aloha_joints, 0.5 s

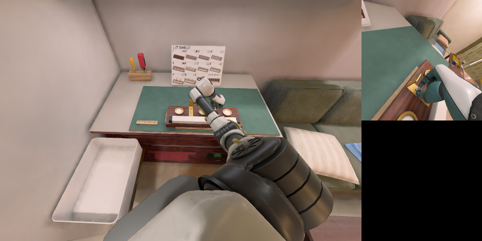R joints 22 33 65 -5 -100 103, 383 -600 79, 0 0 -100, -50 -87 0, 0, tips 15 37 125, 16 58 126, 6 44 72, -9 40 64, -21 39 58. Torso joints 416. Base. Head -38 52. Camera 54 -52 711, 48 -38 -79, -61 -79 0
[0.391, 0.584, 1.129, -0.093, -1.748, 1.796, 0.00, 0.015, 0.037, 0.125, 0.016, 0.058, 0.126, 0.006, 0.044, 0.072, -0.009, 0.040, 0.064, -0.021, 0.039, 0.058, 0.416, 0.000, 0.000, 0.000, -0.662, 0.907]

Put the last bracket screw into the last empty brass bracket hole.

[0.390, 0.580, 1.118, -0.096, -1.736, 1.800, 0.00, 0.015, 0.038, 0.124, 0.016, 0.056, 0.125, 0.006, 0.044, 0.072, -0.010, 0.040, 0.064, -0.021, 0.039, 0.059, 0.416, 0.000, 0.000, 0.000, -0.660, 0.907]
